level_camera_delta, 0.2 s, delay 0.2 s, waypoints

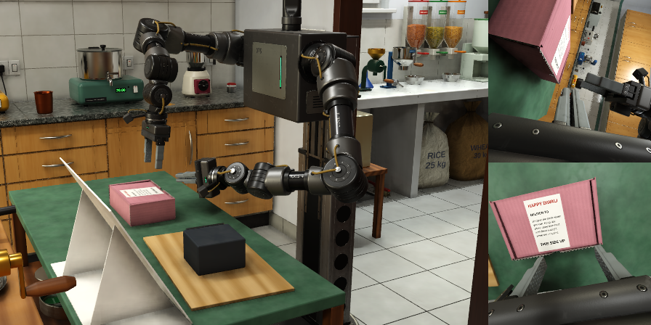R -278 474 1782, -9 99 -5, -50 0 87, 80. L -188 508 1724, -86 14 49, -12 -99 7, 3. Base. Camera 618, 0 26 97, 100 0 0

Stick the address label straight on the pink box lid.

R487451581493500510500 L537462461500500500540 B500500499
